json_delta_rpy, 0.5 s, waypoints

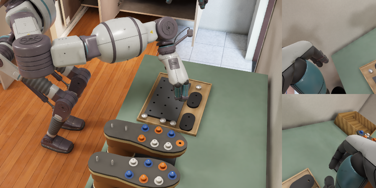R 817 -402 172, 9 6 -99, 44 -90 -1, 9, tips 24 37 133, 26 79 135, 8 55 92. L 760 -24 347, 0 0 -100, -100 0 0, 119, tips 22 14 152, 30 -130 154, 6 -130 154. Base. Camera 921 -1332 1052, -19 70 -69, 97 26 0

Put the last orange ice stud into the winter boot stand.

{"right": {"position": {"x": -3.9, "y": 177.0, "z": -92.4}, "rotation": {"roll": -2.2, "pitch": 3.9, "yaw": -7.0}, "thumb": {"thumb_x": 0.1, "thumb_y": -0.1, "thumb_z": 0.0}, "index": {"index_x": -0.2, "index_y": 0.2, "index_z": -0.3}, "middle": {"middle_x": -0.1, "middle_y": 0.0, "middle_z": 0.2}}, "left": {"position": {"x": -0.4, "y": 0.2, "z": -0.7}}, "base": {"forward": 0.0, "left": -0.1, "turn_left": 0.0}}
